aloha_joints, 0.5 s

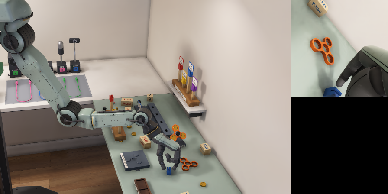R joints 18 27 77 -15 -60 -12, 736 -265 817, 0 -39 -92, 98 -18 7, 14, tips 20 33 148, 21 79 150, 8 52 90, -13 48 80. Torso joints 612. Base. Camera 388 -1562 1945, 14 85 -50, 99 -13 6
[0.311, 0.472, 1.342, -0.257, -1.047, -0.205, 0.12, 0.020, 0.033, 0.148, 0.021, 0.079, 0.150, 0.008, 0.052, 0.090, -0.013, 0.048, 0.080, 0.612, 0.000, 0.000, 0.000]

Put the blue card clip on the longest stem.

[0.318, 0.469, 1.315, -0.256, -1.013, -0.204, 0.05, 0.019, 0.038, 0.148, 0.021, 0.072, 0.150, 0.008, 0.052, 0.090, -0.013, 0.048, 0.080, 0.612, 0.000, 0.000, 0.000]
